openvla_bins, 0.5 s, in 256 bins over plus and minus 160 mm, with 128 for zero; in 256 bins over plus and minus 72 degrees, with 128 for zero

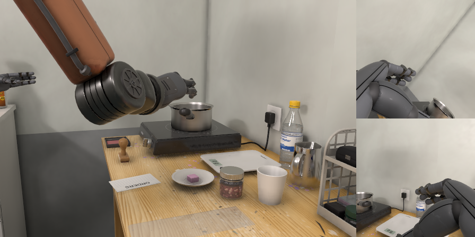R -27 -41 615, -10 29 95, 83 -49 24, 81, tips 13 -10 103, 18 89 104, 3 90 105, -11 90 102. L -485 -127 970, 100 -7 0, 2 34 -94, 81, tips 13 10 103, 18 -89 104, 3 -89 105, -11 -90 102. Camera 362, 1 -98 -21

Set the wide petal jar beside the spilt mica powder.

192 165 185 84 123 117 255 128 128 128 128 128 128 128 128 128 128 128 128 128 128 128 128 128 128 255 128 128 128 128 128 128 128 128 128 128 128 128
